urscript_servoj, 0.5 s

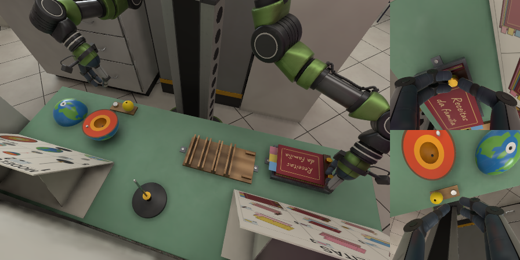R joints -2 -15 124 41 -103 103, 354 -141 146, 0 0 -100, 0 -100 0, 17, tips 0 -18 145, 12 16 146, -12 16 146. L joints 71 21 64 40 -85 89, 311 687 48, -1 0 -100, 96 -27 -1, 9, tips 0 13 129, 12 -13 131, -12 -12 130. Torso joints 789. Base. Camera 684 419 653, -49 -26 -83, -45 89 -1
servoj([-0.0301, -0.2699, 2.1557, 0.7200, -1.7929, 1.8007]) # right
rq_move(220) # right
set_thumb([0.000, -0.018, 0.145]) # right
set_index([0.012, 0.016, 0.146]) # right
set_middle([-0.012, 0.016, 0.146]) # right
servoj([1.2463, 0.3730, 1.1233, 0.6948, -1.4791, 1.5578]) # left
rq_move(238) # left
set_thumb([0.000, 0.013, 0.129]) # left
set_index([0.012, -0.013, 0.131]) # left
set_middle([-0.012, -0.012, 0.130]) # left
set_torso([0.789])
set_base([0.000, 0.000, 0.0000])

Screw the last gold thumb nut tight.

servoj([-0.0287, -0.2700, 2.1556, 0.7202, -1.7937, 1.7994]) # right
set_index([0.012, 0.017, 0.146]) # right
set_middle([-0.012, 0.017, 0.147]) # right
servoj([1.1969, 0.6194, 0.7244, 0.4158, -1.9161, 0.6468]) # left
rq_move(255) # left
set_thumb([0.000, 0.008, 0.126]) # left
set_index([0.012, -0.007, 0.128]) # left
set_middle([-0.012, -0.009, 0.128]) # left
